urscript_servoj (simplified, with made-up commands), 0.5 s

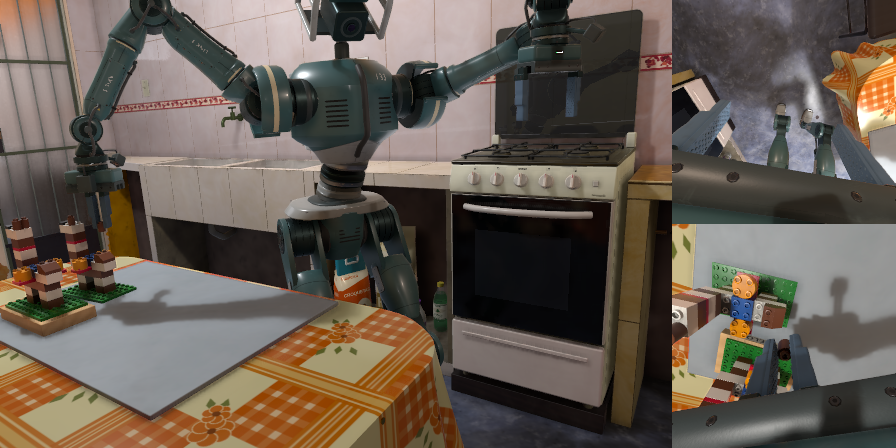R joints 8 138 -92 108 -14 31 -54, 45 -620 186, 0 0 -100, 43 90 0, 14. L joints 116 37 -102 81 -70 98 -137, 515 213 373, 0 0 -100, 0 -100 0, 110. Torso joints 391. Base. Camera 1267 -522 411, -91 35 -23, 37 93 -6
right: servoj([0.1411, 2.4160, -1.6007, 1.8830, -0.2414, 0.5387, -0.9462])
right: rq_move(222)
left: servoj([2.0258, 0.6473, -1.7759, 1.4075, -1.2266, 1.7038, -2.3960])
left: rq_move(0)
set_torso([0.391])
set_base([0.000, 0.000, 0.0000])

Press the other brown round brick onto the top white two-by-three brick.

right: servoj([0.2209, 2.4505, -1.7991, 1.6927, -0.1115, 0.7341, -0.8633])
right: rq_move(255)
left: servoj([2.0260, 0.6461, -1.7758, 1.4058, -1.2264, 1.7043, -2.3964])
